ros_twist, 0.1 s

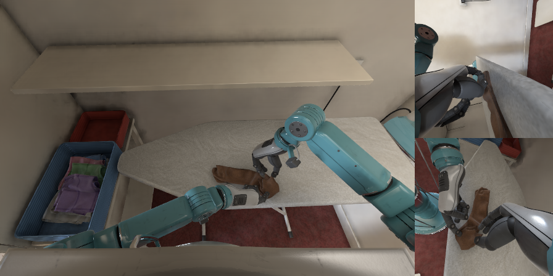R 352 -194 963, -33 -30 -90, 51 74 -43, 18, tips 15 30 124, 21 63 126, 4 63 125. L 332 -140 902, 70 -32 -64, 31 94 -14, 0, tips 32 -78 94, 29 -110 121, 5 -40 64. Base. Head 0 54. Camera 101 0 1503, 58 0 -81, 0 -100 0

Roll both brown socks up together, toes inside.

right_twist: {linear: {x: -0.004, y: -0.004, z: 0.001}, angular: {x: 0.05, y: -0.05, z: -0.05}}
right_gripper: {position: 0.019}
right_thumb: {thumb_x: 0.002, thumb_y: -0.012, thumb_z: -0.008}
right_index: {index_x: 0.000, index_y: 0.015, index_z: 0.000}
right_middle: {middle_x: 0.001, middle_y: 0.018, middle_z: -0.002}
left_twist: {linear: {x: 0.000, y: 0.000, z: 0.000}, angular: {x: 0.00, y: 0.00, z: 0.00}}
left_gripper: {position: 0.000}
left_thumb: {thumb_x: 0.000, thumb_y: 0.000, thumb_z: 0.000}
left_index: {index_x: 0.000, index_y: 0.000, index_z: 0.000}
left_middle: {middle_x: 0.000, middle_y: 0.000, middle_z: 0.000}
cmd_vel: {linear: {x: 0.000, y: 0.000}, angular: {z: 0.00}}
head: {pan: 0.00, tilt: 0.00}
